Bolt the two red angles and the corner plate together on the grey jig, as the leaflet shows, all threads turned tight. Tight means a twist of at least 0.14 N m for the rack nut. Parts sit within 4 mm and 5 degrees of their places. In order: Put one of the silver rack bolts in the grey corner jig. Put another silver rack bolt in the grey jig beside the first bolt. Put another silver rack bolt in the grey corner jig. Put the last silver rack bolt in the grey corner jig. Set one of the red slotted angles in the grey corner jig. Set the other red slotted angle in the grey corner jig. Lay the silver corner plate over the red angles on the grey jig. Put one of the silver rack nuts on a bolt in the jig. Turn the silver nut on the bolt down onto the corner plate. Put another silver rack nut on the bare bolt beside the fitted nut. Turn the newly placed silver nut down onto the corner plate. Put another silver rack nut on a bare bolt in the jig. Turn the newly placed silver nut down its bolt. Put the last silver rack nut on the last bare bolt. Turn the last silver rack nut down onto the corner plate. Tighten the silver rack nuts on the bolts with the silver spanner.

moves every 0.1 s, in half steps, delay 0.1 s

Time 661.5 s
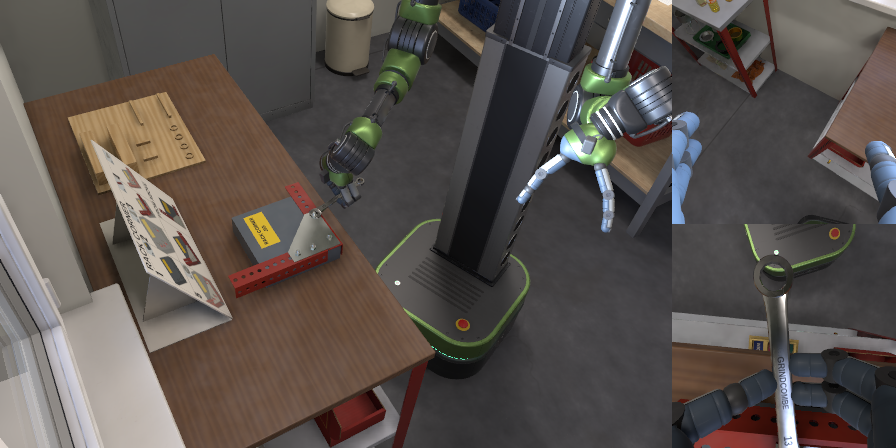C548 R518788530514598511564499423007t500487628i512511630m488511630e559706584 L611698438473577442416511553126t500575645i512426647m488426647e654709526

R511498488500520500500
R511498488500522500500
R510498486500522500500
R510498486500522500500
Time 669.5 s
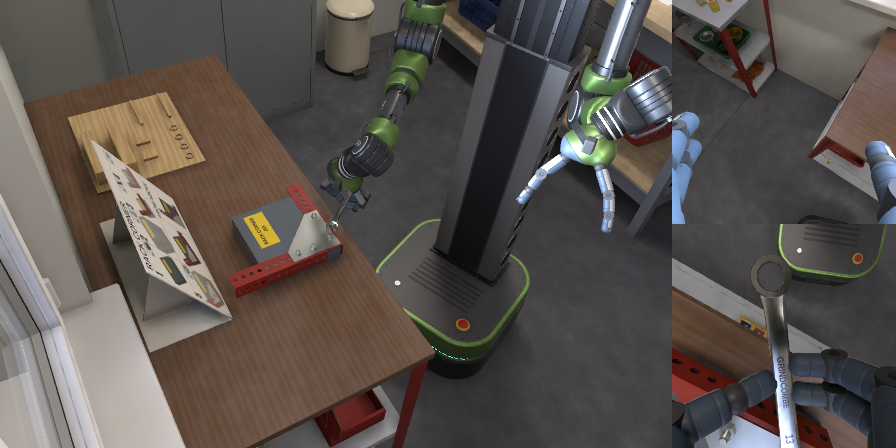C548 R521786523508599515590499456007t500487628i512511630m488511630e562706585 L611698438473577442416511553126t500575645i512426647m488426647e654709526

R517518494500520500500
R508518497
hold
hold
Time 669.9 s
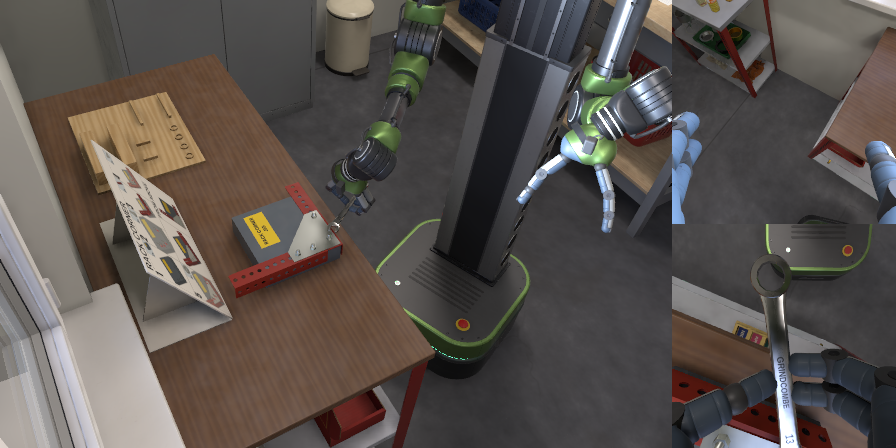C548 R524786522510599514584499445007t500487628i512511630m488511630e561705582 L611698438473577442416511553126t500575645i512426647m488426647e654709526

L501498504
hold
hold
R500500500
R501502496498502501500
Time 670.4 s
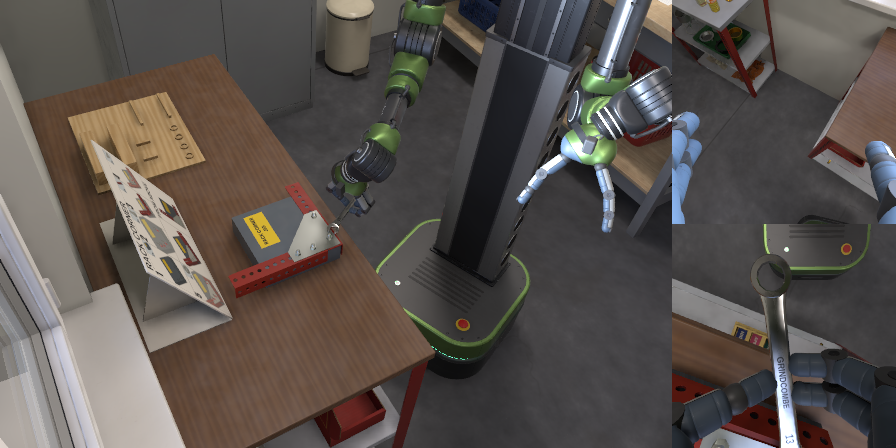C548 R524788522510599513583499444007t500487628i512511630m488511630e561705582 L611698438473577442416511553126t500575645i512426647m488426647e654709526

R499504492
R498504488
R496502487
R496500487
